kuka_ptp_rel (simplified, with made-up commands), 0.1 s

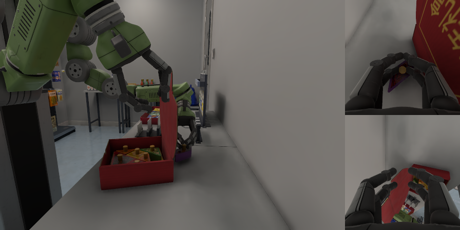R joints 16 -12 78 67 93 -151 -141, 541 -210 1029, 37 38 -85, -80 -33 -50, 24, tips 18 -20 146, 18 20 147, -18 20 147, -18 -20 146. L joints 5 -2 54 42 83 -107 41, 573 53 832, 15 -74 -65, -98 -20 0, 0, tips 18 7 146, 18 -5 146, -18 -13 146, -18 15 146. Torso joints 669. Base. Camera 654 -579 1083, -19 96 -23, 98 20 1

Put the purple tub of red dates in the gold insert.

R: PTP_REL {A1 -0.01, A2 0.06, A3 -0.05, A4 -0.03, A5 -0.03, A6 0.02, A7 -0.02}
L: PTP_REL {A1 0.72, A2 -0.16, A3 0.07, A4 0.69, A5 -1.70, A6 2.66, A7 1.01}
